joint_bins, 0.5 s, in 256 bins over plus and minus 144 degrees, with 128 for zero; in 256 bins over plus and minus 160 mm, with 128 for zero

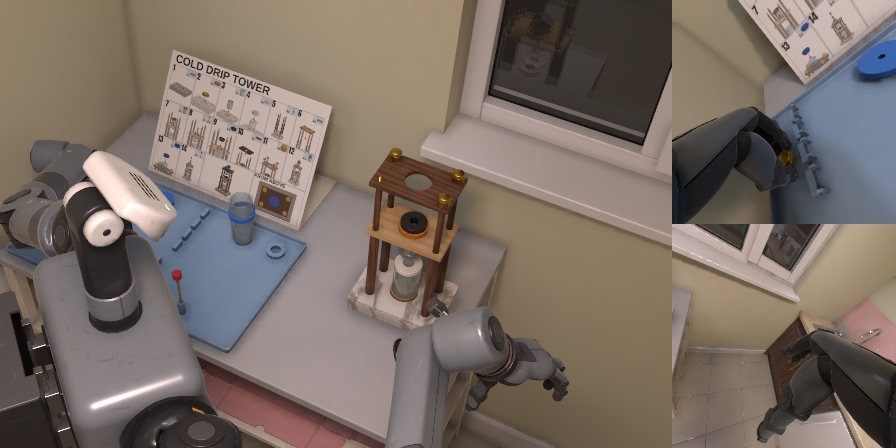R joints 79 94 -66 133 75 -69 64, 542 -224 1217, 0 0 -100, 100 0 0, 96, tips 17 -13 122, 29 106 123, 6 107 125, -18 107 121. L joints -27 51 28 50 68 -30 -15, 116 855 803, -9 10 -99, -65 -76 -2, 26, tips 17 -25 124, 25 -68 125, 6 -69 125, -13 -40 67. Torso joints 748. Base. Camera -14 -780 2315, 30 62 -72, 91 -40 3

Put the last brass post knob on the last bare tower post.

128 128 128 128 128 128 128 255 128 128 128 128 128 128 128 128 128 128 128 128 130 129 130 124 131 126 130 72 128 128 128 128 128 128 128 128 128 128 128 128 128 128 128 128
